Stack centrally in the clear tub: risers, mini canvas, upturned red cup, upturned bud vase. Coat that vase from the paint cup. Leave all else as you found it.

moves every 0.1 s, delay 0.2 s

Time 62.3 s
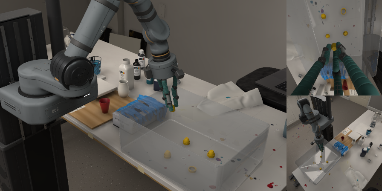C528 R523669549521598502478507403020e475551528

R521535468500507505500
R519537468500507506500
R517539469500507506500
R516540471500506506500
R513538475500506505500
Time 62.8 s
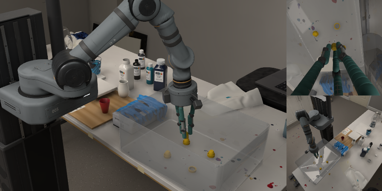C528 R534687531510600500464504407020e493565522

R510533479500505504500
R507525485500503503500
R505516490500502502500
R503508495
hold
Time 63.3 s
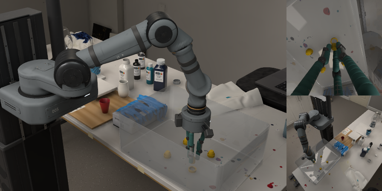C528 R540705519500600501456501410020e507582514

hold
hold
hold
R500504500
R500508500
R500509500
